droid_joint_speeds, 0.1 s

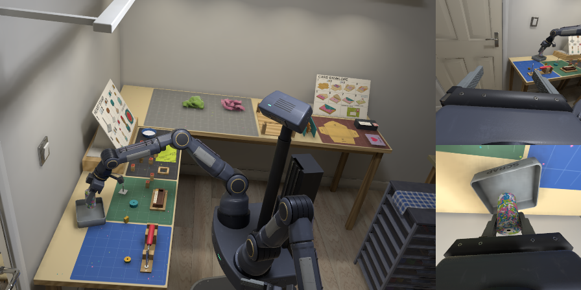R joints 4 51 14 52 -38 56 17, 724 -231 106, 43 -1 -90, 5 100 1, 44. L joints 94 4 3 106 67 109 43, 254 474 257, 88 -47 -7, -48 -88 -4, 110. Torso joints 416. Base. Camera 637 1183 1285, -27 -81 -53, -96 24 12

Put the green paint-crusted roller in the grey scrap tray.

[0.05, 0.10, -0.07, 0.17, -0.03, -0.26, 0.08, 0.69, 0.00, 0.00, 0.00, 0.00, 0.00, 0.00, 0.00, 0.00, -0.001, 0.000, 0.000, 0.00]
